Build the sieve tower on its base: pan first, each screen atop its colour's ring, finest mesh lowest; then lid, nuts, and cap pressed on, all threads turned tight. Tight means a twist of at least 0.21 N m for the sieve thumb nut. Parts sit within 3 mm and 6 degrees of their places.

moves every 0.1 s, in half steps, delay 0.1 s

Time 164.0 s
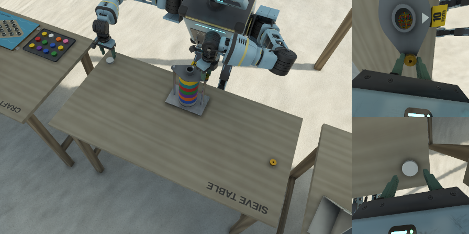C558 R399799543500600500409500542066e424734616 L536747459500600500577500564031e611707446

L502502504500612500500e496518495
L503502501500612500500
L501502502500610500500
L501502502501610502500e496522495
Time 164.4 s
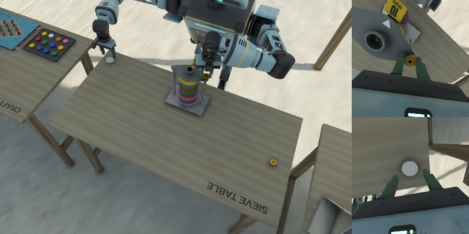C558 R399799543500600500409500542066e424734615 L536747460500600500599500486029e610711445

L500502500501608502500
L500502500501610502500e498518496
L500502500501606502500e499510498
L498502501501592502500e503486503
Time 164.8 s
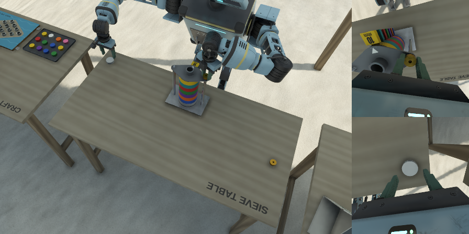C558 R399799543500600500409500542066e424734616 L537747459500600500557500418029e609715444

L498502501501570502500e509476505
L499502503501540502500
hold
hold
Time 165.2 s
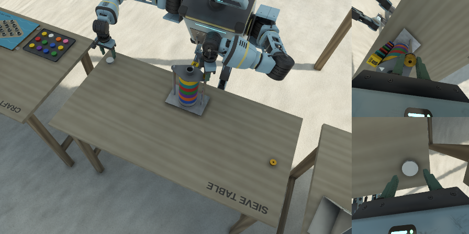C558 R399799543500600500409500542066e424734616 L537747459500600499507499400029e610712444

hold
L499502503501472502513
L497502503501442502500
L498500501500416500500e506482504
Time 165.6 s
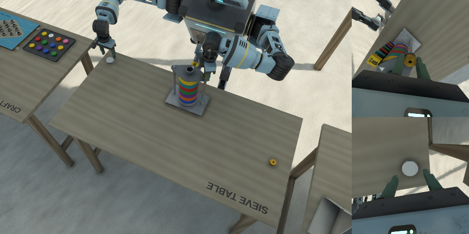C558 R399799543500600500409500542066e424734616 L537748459500600500514500401038e610712444

L500500500502398499500
L500500500500390500500
L499500498500390500500e505478506
L500498500500390500500
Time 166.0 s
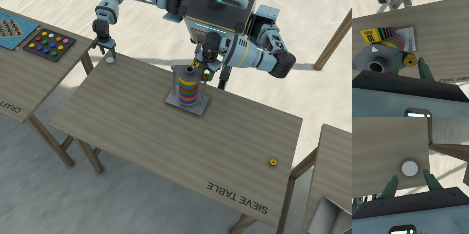C558 R399799543500600500409500542066e424734616 L537748460500600500576500435042e611709445

L500498500500390500500e506474508
L500500500502390499500
L500500500502390499500
L499500498500390500500e502478508
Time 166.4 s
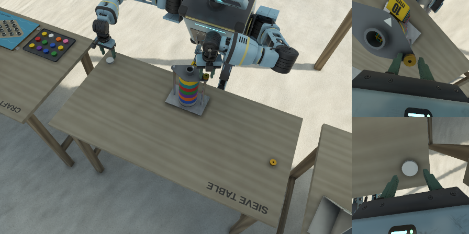C558 R399799543500600500409500542066e424734616 L537748460500600500599500512042e612704447

L500500500499390498500
L499498503500392500500e505472511
L498500501500390500500
L500500500502390499500e503474512
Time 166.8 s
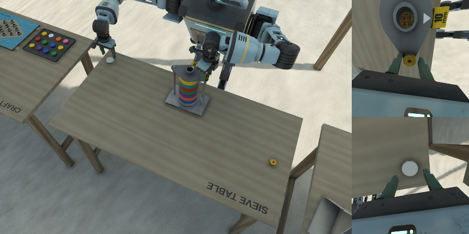C558 R399799543500600500409500542066e424734616 L536748460500600500558500581042e613699448

L500500500502390499500
L499498498500390500500e501474513
L499500498500392500500
L500500500500390500500e500470515
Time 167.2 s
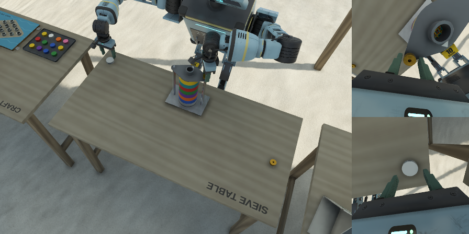C558 R399799543500600500409500542066e424734616 L536748459500600500478500598042e613693451

L498500501500390500500
L498500501502390499500e498470519
L500500500502390499500
L500498500500390500500e498468521
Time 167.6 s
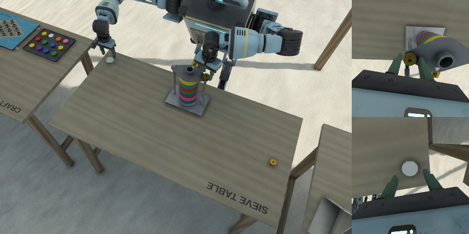C558 R399799543500600500409500542066e424734616 L536748460500600500413500549042e613687454

L500498500500392500500
L500500500500392500500e496468524
L500500500500392500500
L498500501500408500500e498492505
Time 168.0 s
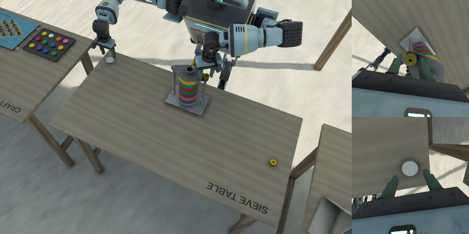C558 R399799543500600500409500542066e424734616 L536748459500600500405500469042e612680459

L498500501500430500500e502516486
L502502499502462499500
L502500499502488499500
hold
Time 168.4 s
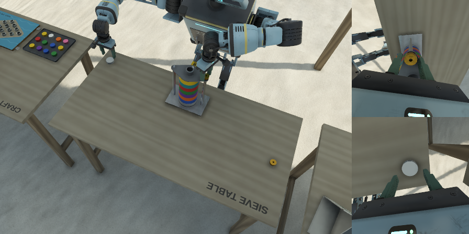C558 R399799543500600500409500542066e424734616 L536748460500600500433500426042e612681459

hold
L500502500500528500460e504534476
L501502502498558501460e506562460
L502502499500584500463
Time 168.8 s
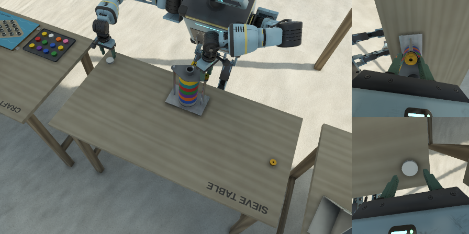C558 R399799544500600500409500542066e424734616 L536747460500600500428500431037e613683457

L503502501500602500500
L503502501500608500500
L501502502500610500500e500526487
L501502502501610502500
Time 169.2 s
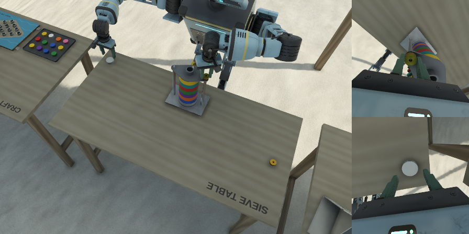C558 R399799543500600500409500542066e424734616 L536747460500600500400500495029e613694451

L501502502501610502500
L500502500501610502500e499524489
L500502500501610502500e499514494
L500502500501608502500e500510496
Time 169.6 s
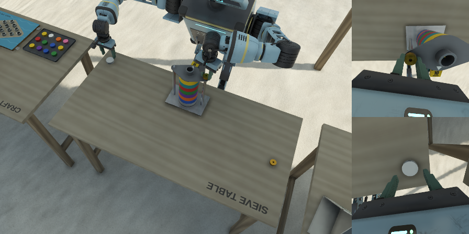C558 R399799543500600500409500542066e424734616 L537747459500600500429501570029e613699448

L498502501501606502500
L498502501501608502500
L498502501501610502500e497522493
L499502503501610502500
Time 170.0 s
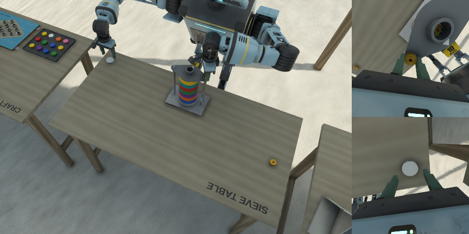C558 R399799543500600500409500542066e424734615 L537747459501600499502501600029e612703447

L499502503501610502500
L499502503501610502500e495522494
L497502503501610502500
L497502503502610499500e493520494
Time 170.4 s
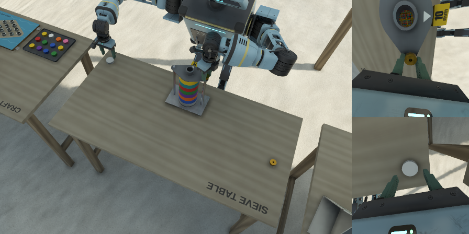C558 R399799543500600500409500542066e424734616 L537748459500600499575500566029e612707445

L498502505502612499500
L498502505501612502500e496518495
L500502504501610502500
L500502504500610500500
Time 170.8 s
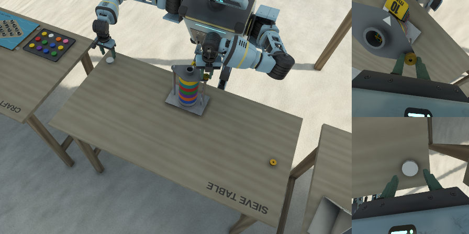C558 R399799543500600500409500542066e424734616 L536748459500600499599500488029e610711444

L500502504500610500500e494520496
L501502506502610499500
L501502506500608500500e495512498
R500498500 L501502506500594500500e503494501
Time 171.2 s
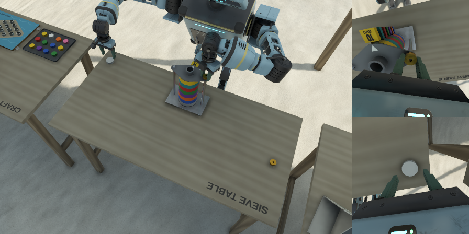C558 R399799543500600500409500542066e424734616 L536748459500600499558499419029e608716444

L502502504502572499500e505488502
L502502504502542499500
L502502504502516499500
hold
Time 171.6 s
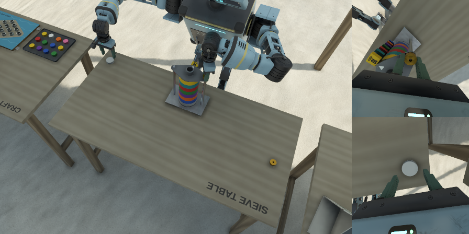C558 R399799543500600500409500542066e424734616 L536748459500600499508499400029e609715444

hold
L502502504502472499513
L502502504502440499500e503486503
L501500502500414500500e512464508
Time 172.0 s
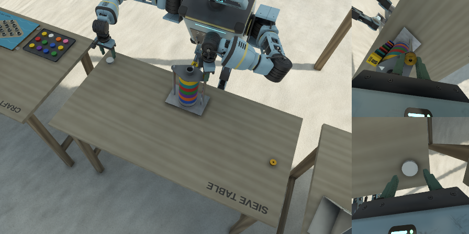C558 R399799543500600500409500542066e424734616 L536748459500600500513500401035e609715444

L500500500500400500500e514454511
L500500500502392499500
L500500500502390499500
L502500499500390500500e505478506
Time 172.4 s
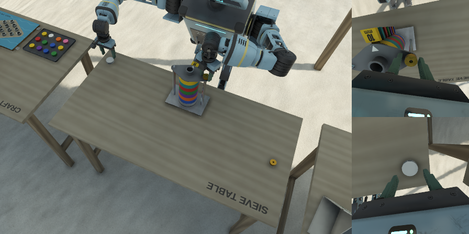C558 R399799543500600500409500542066e424734616 L536748460500600500576500435042e611707446

L502500499500390500500
L500498500500392500500e504474509
L500500500500390500500
L500498500499392498500
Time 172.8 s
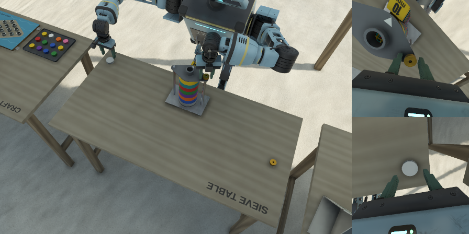C558 R399799543500600500409500542066e423734615 L536748459500600500599500512042e612703447

L501500502502396499500
L500500500502394499500
L500500500500390500500e504478509
L500500500500390500500
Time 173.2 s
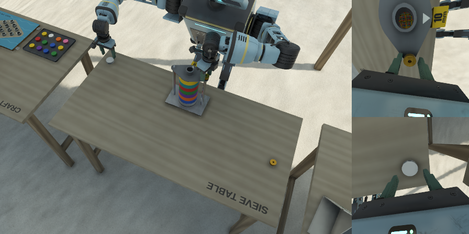C558 R399799543500600500409500542066e424734616 L536748459500600500560500580042e613699448

L500500500500390500500e503474512
L500500500502390499500
L501498502502390499500e502472514
L500500500500392500500
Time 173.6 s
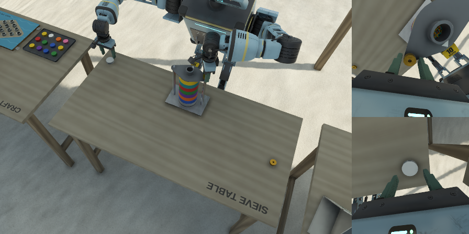C558 R399799543500600500409500542066e424734616 L536748460500600500480500598042e613694451

L500500500500390500500e501470517
L500500500502392499500
L500498500502392499500e498470519
L500500500500388500500
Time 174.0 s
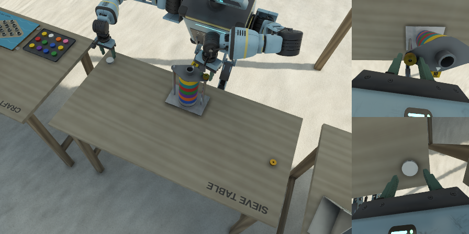C558 R399799543500600500409500542066e424734616 L536748460500600500415500552042e613688454

L500500500500390500500e497468521
L500500500500392500500
L502498499500392500500
L502500499502406499500e499490507
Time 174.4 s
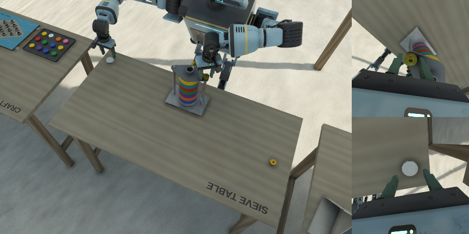C558 R399799543500600500409500542066e424734616 L536748460500600500402500481042e613681459

L501500502502428499500e502512490
L500500500500458500500
hold
hold
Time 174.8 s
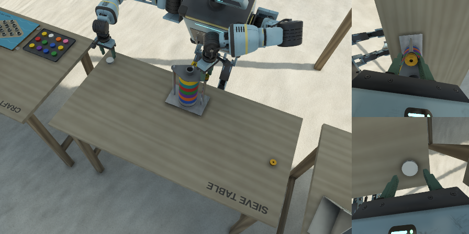C558 R399799543500600500409500542066e424734616 L537748460500600500433500425042e613681459

hold
L500500500500528500460e504536474
L499500498500558500460e505564458
L498504496500584500465
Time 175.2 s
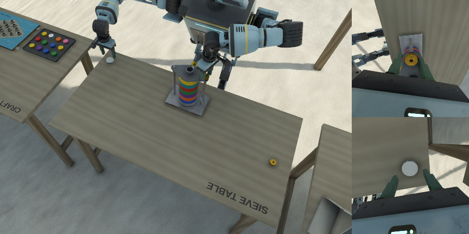C558 R399799544500600500409500542066e424734615 L537748460500600500428500430035e613683457

L503502501500602500500
L501502502500608500500
L501502502500612500500
L500502500500612500500e497524488
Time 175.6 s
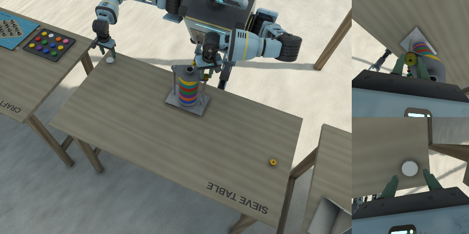C558 R398799543500600500409500542066e424734616 L536748459500600500400500494029e613694451

L500502500500612500500
L500504500501610502500
L500504500501610502500e501518493
L501504502501606502500e499506498
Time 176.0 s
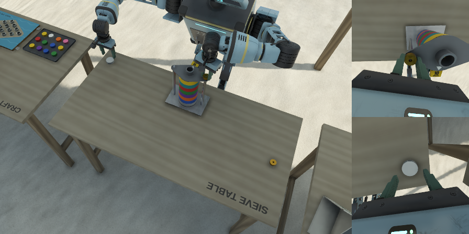C558 R399799543500600500409500542066e424734616 L537748459500600500430500571029e613700448

L501504502501604502500
L501504502501608502500
L499504503501608502500e498522492
L499504503501612502500
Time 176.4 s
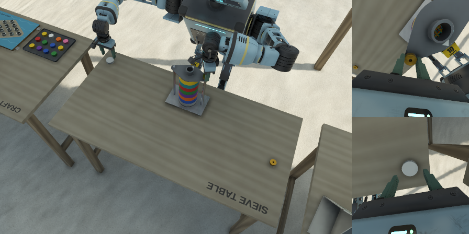C558 R399799543500600500409500542066e424734615 L537748459500600500502500600029e612703447

L499504503501612502500
L499504503500610500500e499520494
L499504503500610500500
L499504503500610500500
